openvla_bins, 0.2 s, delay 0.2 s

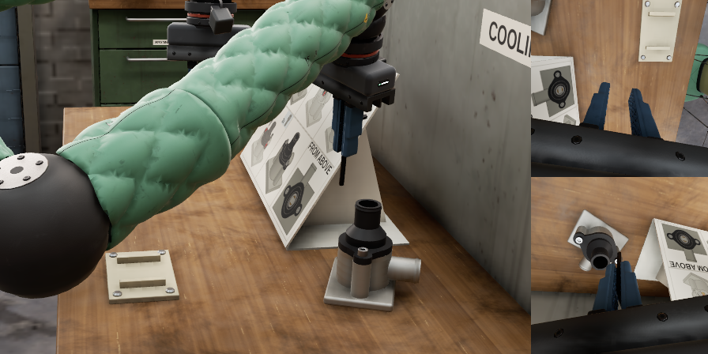R 103 -43 1125, -2 86 51, -60 -42 68, 6. L -80 -89 1209, -4 97 24, -100 -4 -1, 26. Base. Camera 543, 4 -94 -34

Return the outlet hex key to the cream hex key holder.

103 140 110 154 152 149 0 135 131 108 95 127 129 59 128 128 128
